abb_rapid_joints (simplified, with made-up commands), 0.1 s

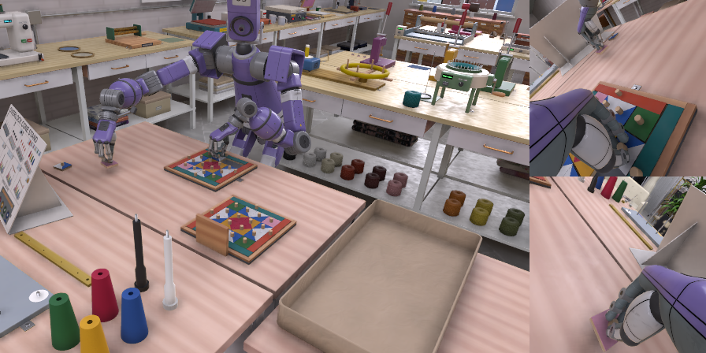R joints 96 29 -55 54 62 -59 -3, 715 -208 55, 0 0 -100, 94 35 0, 4, tips 15 36 125, 25 54 126, 6 56 125, -10 41 65. L joints 43 25 -24 134 33 -93 9, 414 78 33, 1 -2 -100, -81 59 -2, 8, tips 15 -33 124, 23 -56 126, 7 -56 125, -10 -40 65. Torso joints 404. Base. Camera 1781 924 777, -81 -37 -46, -45 89 7
T_ROB_R: MoveAbsJ [96.0,28.7,-55.3,54.2,61.9,-59.4,-2.8], v10, fine, tool0;
T_ROB_R: g_MoveTo 3.9;
T_ROB_R: Set_thumb [14.8,36.1,124.8];
T_ROB_R: Set_index [24.8,53.6,126.1];
T_ROB_R: Set_middle [6.5,56.5,125.1];
T_ROB_R: Set_ring [-10.4,40.5,64.5];
T_ROB_L: MoveAbsJ [42.7,25.4,-23.7,134.5,32.9,-93.3,9.1], v10, fine, tool0;
T_ROB_L: g_MoveTo 8.0;
T_ROB_L: Set_thumb [14.7,-33.4,124.3];
T_ROB_L: Set_index [23.3,-56.5,125.8];
T_ROB_L: Set_middle [6.5,-56.3,125.3];
T_ROB_L: Set_ring [-9.8,-40.3,64.6];
Set_torso [403.8];
Set_base [0.0,0.0,0.0];

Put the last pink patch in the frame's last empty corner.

T_ROB_R: MoveAbsJ [95.3,30.6,-55.7,62.4,59.8,-62.3,3.4], v400, fine, tool0;
T_ROB_R: g_MoveTo 0.0;
T_ROB_R: Set_thumb [15.5,39.2,124.1];
T_ROB_R: Set_index [23.2,50.7,125.3];
T_ROB_R: Set_middle [6.4,55.6,124.7];
T_ROB_R: Set_ring [-10.4,40.6,64.4];
T_ROB_L: MoveAbsJ [43.1,25.4,-23.6,134.7,33.2,-93.8,9.3], v20, fine, tool0;
T_ROB_L: g_MoveTo 15.2;
T_ROB_L: Set_thumb [14.7,-28.9,124.3];
T_ROB_L: Set_index [23.3,-62.0,125.8];
T_ROB_L: Set_middle [6.6,-61.4,125.3];
T_ROB_L: Set_ring [-9.8,-40.3,64.5];
